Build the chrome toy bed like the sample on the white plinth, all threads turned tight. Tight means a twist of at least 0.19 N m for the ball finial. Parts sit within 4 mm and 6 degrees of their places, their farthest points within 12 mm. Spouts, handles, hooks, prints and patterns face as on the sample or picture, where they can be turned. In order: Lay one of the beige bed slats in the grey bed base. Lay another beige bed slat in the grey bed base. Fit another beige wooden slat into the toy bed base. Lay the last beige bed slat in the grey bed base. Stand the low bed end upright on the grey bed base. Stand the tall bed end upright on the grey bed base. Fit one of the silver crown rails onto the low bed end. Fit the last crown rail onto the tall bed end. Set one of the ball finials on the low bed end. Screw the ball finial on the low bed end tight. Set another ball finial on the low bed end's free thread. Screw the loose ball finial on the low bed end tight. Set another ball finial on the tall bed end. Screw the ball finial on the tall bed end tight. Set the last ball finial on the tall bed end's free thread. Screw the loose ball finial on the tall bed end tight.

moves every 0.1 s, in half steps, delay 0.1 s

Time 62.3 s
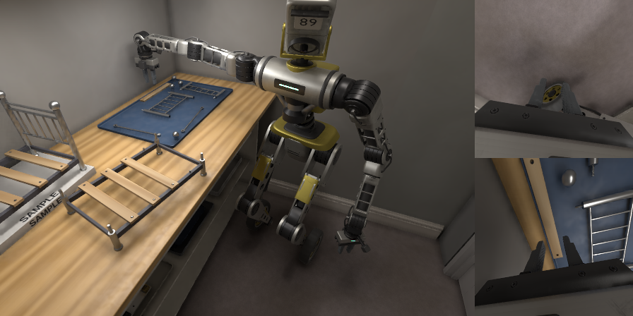C538 R385641590500600499592500460036e452592564 L620774426500600500401500488030e634656459

R498500500
hold
R500502500500498500464
R498516500
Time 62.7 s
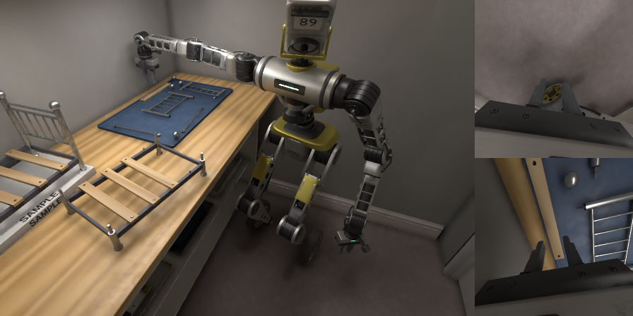C538 R385641590500600500592500461027e452592564 L620774426500600500401500488030e634656459

R498532500
R496546499
R498550502
R496540499
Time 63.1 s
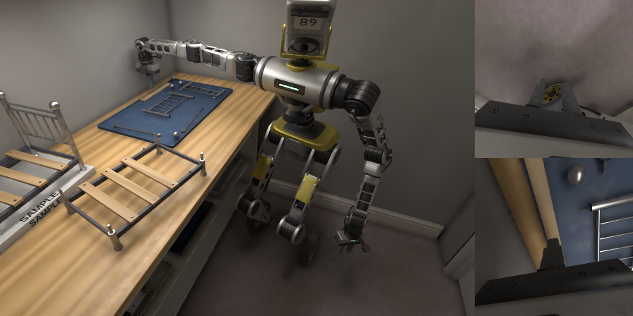C538 R384650590500600500592500461000e451594563 L620774426500600500401500488030e634656459

R498528500
R498520500
R500514502
hold
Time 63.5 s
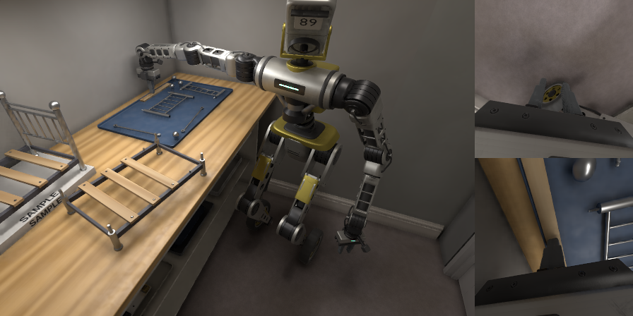C538 R384655590500600500592500461000e450594561 L620774426500600500401500488030e634656459

R502502500
R506502497
R513502496
R515502494
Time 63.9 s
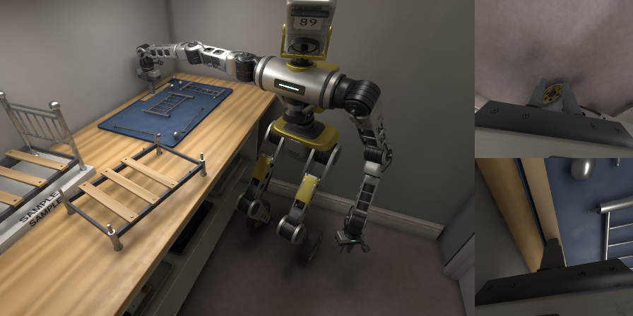C538 R385656590500600500592500461000e453594565 L620774426500600500401500488030e634656459

R515502492
R511502495
R504500499
R500492500
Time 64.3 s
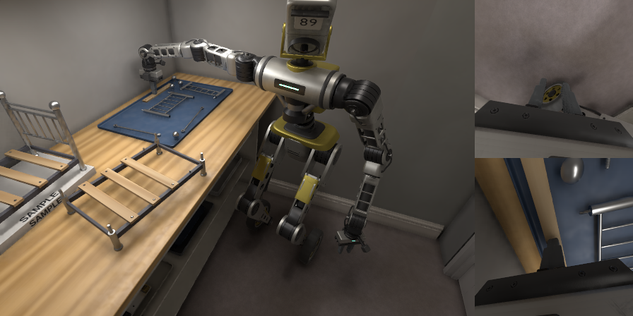C538 R388656589500600500592500461000e456593569 L620774426500600500401500488030e634656459

R500484500
R502478500e509502507
R502476498500500500535
R502484498
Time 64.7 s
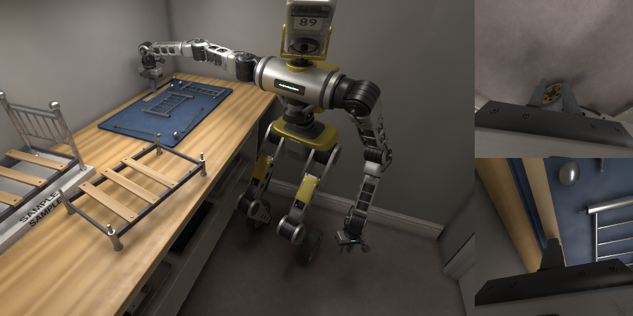C538 R388651588500600500592500461012e457593570 L620774426500600500401500488030e634656459

R502492500
hold
hold
hold
R500520500
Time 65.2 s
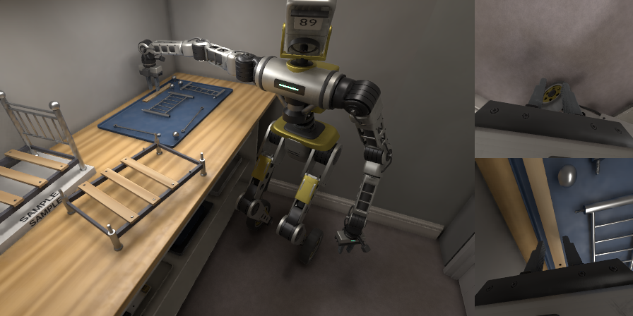C538 R388650588500600500592500461035e458593570 L620774426500600500401500488030e634656459

R500536500502502500500
R498534500
R500522500
R500510500
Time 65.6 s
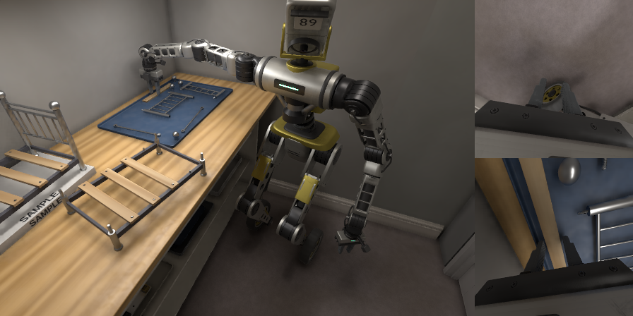C538 R388656588500600501592500461035e457594569 L620774426500600500401500488030e634656459

hold
R500500500
R500500500500500500465
hold
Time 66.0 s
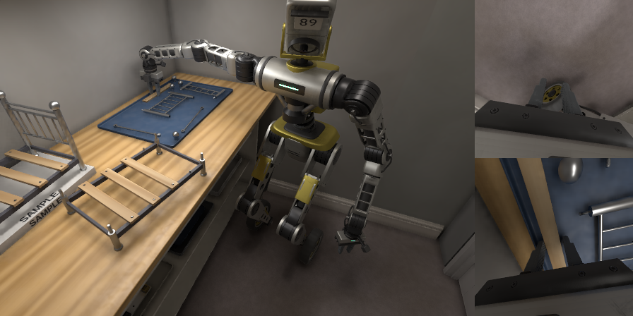C538 R388657588500600501592500461034e457594569 L620774426500600500401500488030e634656459

hold
hold
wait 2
R500470500
R501438496
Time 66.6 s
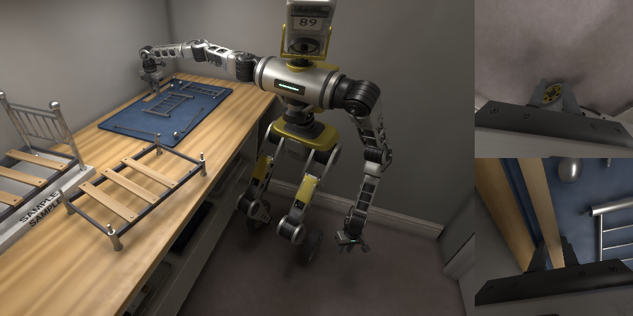C538 R388655588500600501592500461028e458593570 L620774426500600500401500488030e634656459

R507422481
R512424459500502500500e518492519
R518444424502512500500
R525468390502522498500
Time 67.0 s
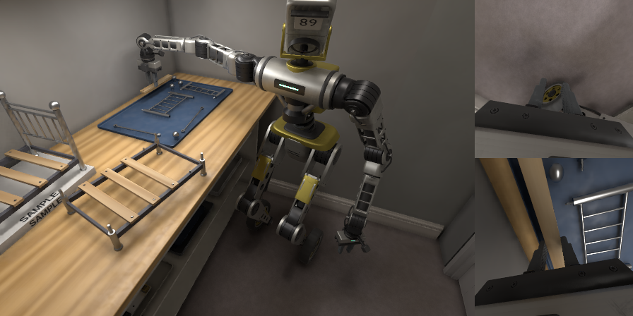C538 R390639579499600501590501457028e462591574 L620774426500600500401500488030e634656459

R529486375502532498500
R529498373502542498500
R531508373502546498500
R529514371502546500500e478510485
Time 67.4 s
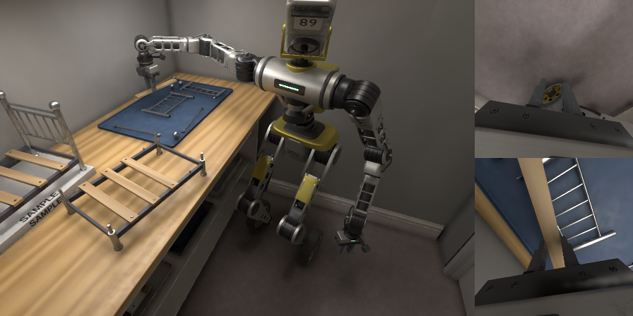C538 R396638552501600504574502433028e463590574 L620774426500600500401500488030e634656459

R529518373502544500500
R528520381502542500500
R523520404502536500500
R517514432500526500500
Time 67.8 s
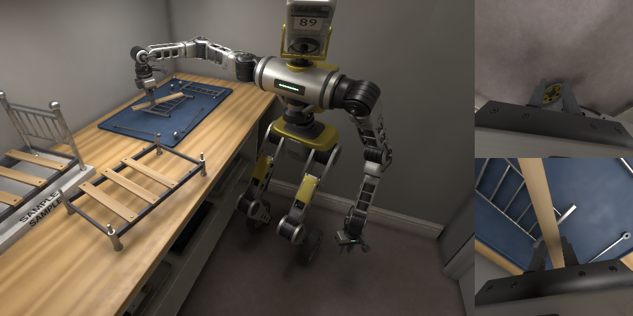C538 R402642527502600506551505414028e457592569 L620774426500600500401500488030e634656459

R509508465498514500500
R504502488
R500500498500502500500
hold
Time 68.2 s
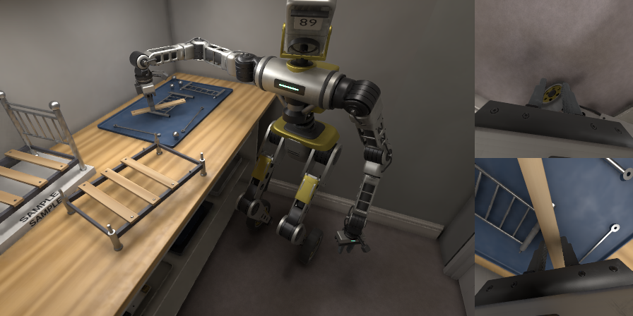C538 R403643522502600506545504411028e455592568 L620774426500600500401500488030e634656459

hold
hold
R500494500 L500494500
R500482500e500484500 L500482500e500482500
R500468500e500468500 L500470500e498468498
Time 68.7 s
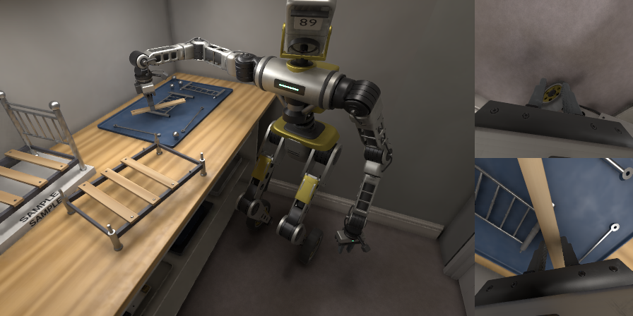C538 R403641522502600506545504411028e455591567 L620772426500600500401500488030e635654459

R500460500e500458500 L500460500e500458500
R500452500e500460500 L500450500e505454505
R500448500e500458500 L500448500e507452505
R500454500e500458500 L500454500e504456503
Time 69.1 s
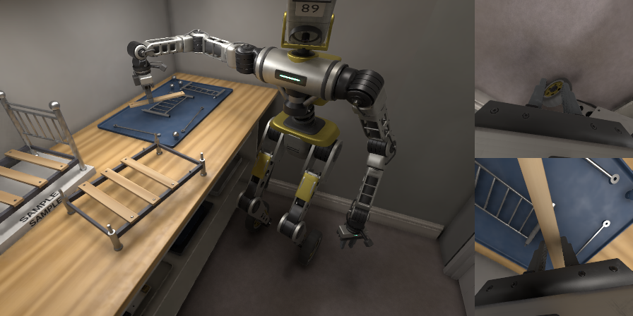C538 R403631522502600506545504411028e455582567 L620762426500600500401500488030e636644460

R500460500e500460500 L500460500e500460500
R500460500e500460500 L500460500e500460500
R500462500e500460500 L500462500e498462500
R500462500e500460500 L500462500e498462500
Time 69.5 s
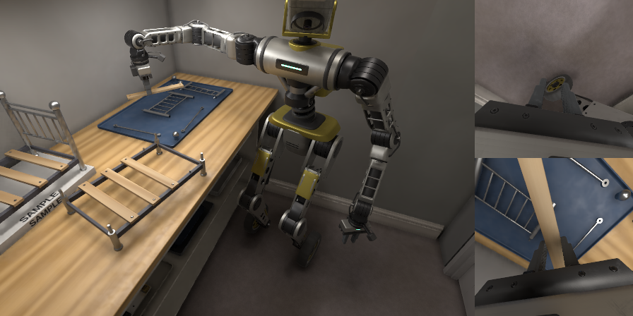C538 R403622522502600506545504411028e455573567 L621753426500600500401500488030e636636460

R500460500e500460500 L500462500e498460500
R500460500e502460500 L500460500e498460498
R500460500e502458500 L500460500e500458498
R500460500e500458500 L500460500e500460500
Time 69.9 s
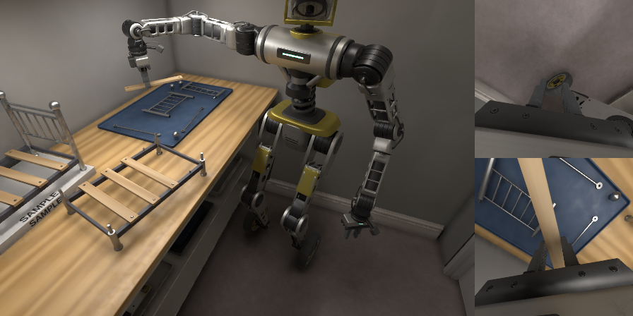C538 R403613522502600506545504411028e455564567 L621744426500600500401500488030e636627460

R500460500e500460500 L500460500e500460500
R500460500e500460500 L500460500e500460500
R500464500e502460500 L500464500e496462497
R500474500e502460502 L500474500e491468493
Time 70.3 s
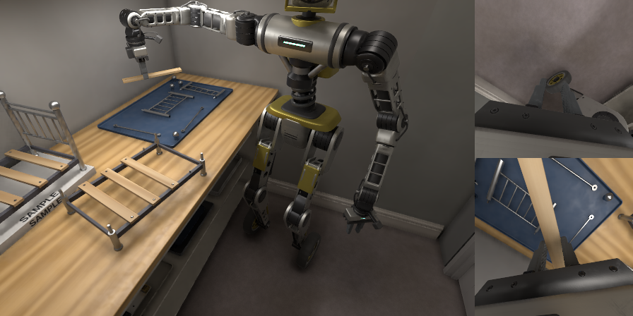C538 R403604522502600506545504411028e455555567 L621735426500600500401500488030e635618460

R500486500e502474502 L500486500e493482495
Le498494498
R500498500
hold
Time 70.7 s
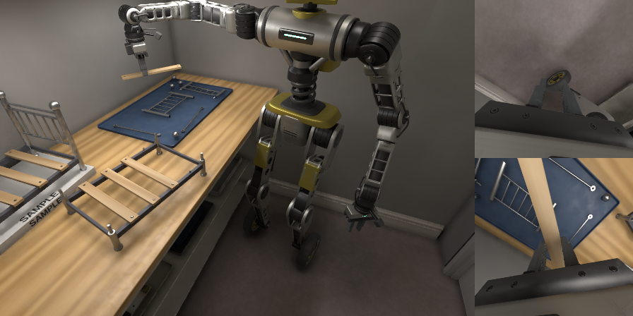C538 R403603522502600506545504411028e455551567 L620734426500600500401500488030e634616459

hold
hold
R508508471498504500500
R518520438498510500500
R529530407496522499500
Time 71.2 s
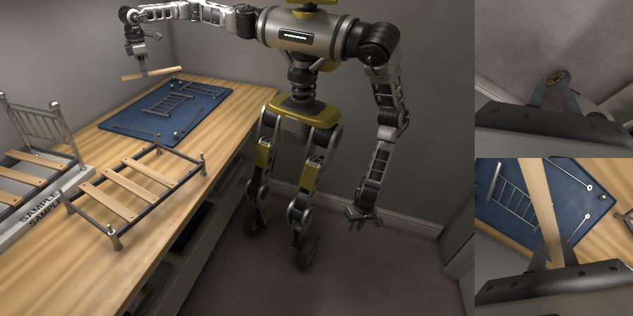C538 R405605516502600505542504409028e453552565 L621734426500600500401500488030e634616459

R533536387492538499500
R535538377492546497500
R535540376494550497500
R537540378494550497500
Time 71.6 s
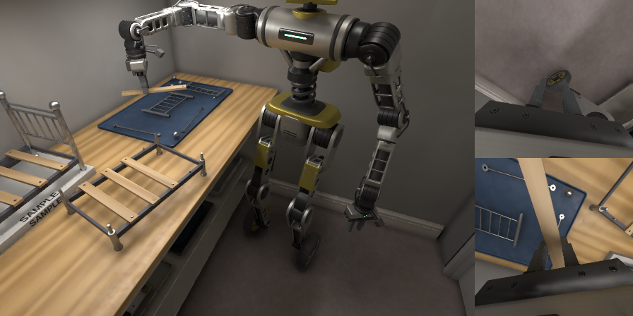C538 R412613490504600499511499401028e444554553 L621733426500600500401500488030e634616459

R536540380496550499500
R538544382498550500500e465520415
R540548384500550500500e470518407
R539550386502548502500
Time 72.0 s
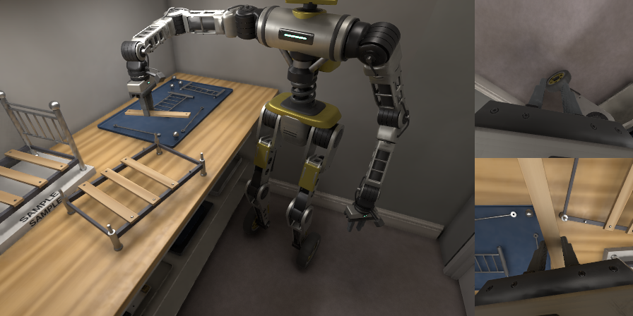C538 R420623463504600497474498404028e436559535 L621733426500600500401500488030e634615459

R541552388503546504500
R542552395504540503500
R537550406504530503500
R527544437502516502500
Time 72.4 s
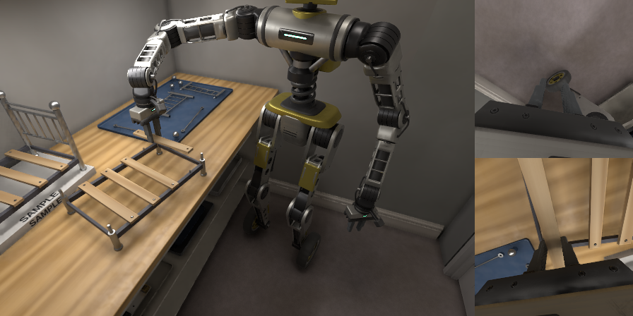C538 R429635440501600500447500415028e435566511 L621734426500600500401500488030e634615459

R515536466500506502500
R506520487
hold
hold
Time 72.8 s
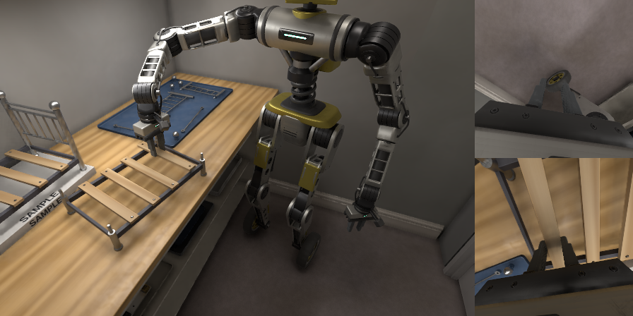C538 R431640436500600500445500417028e435569506 L621733426500600500401500488030e634615459

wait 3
R498502500
R498506500502502500500
R500508500
R500508500
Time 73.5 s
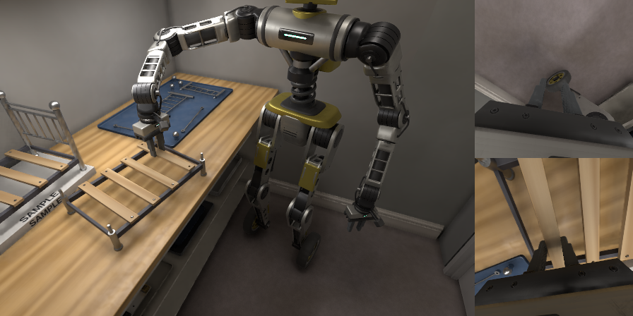C538 R430641436500600500444500417028e436569506 L621733426500600500401500488030e634615459

R500508500
R500510500
R500510500
R500510502
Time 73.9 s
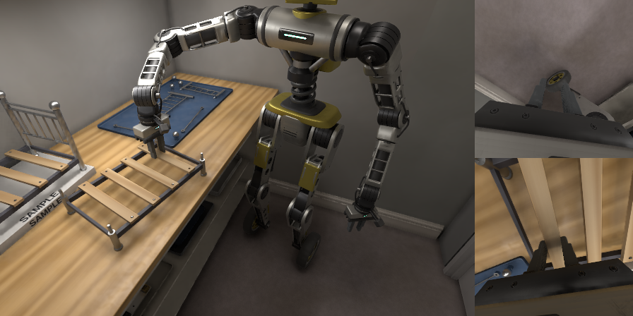C538 R430642436501600500444500417028e436570505 L621733426500600500401500488030e634615459

R500508502
R500508500
R500510500
R500510500
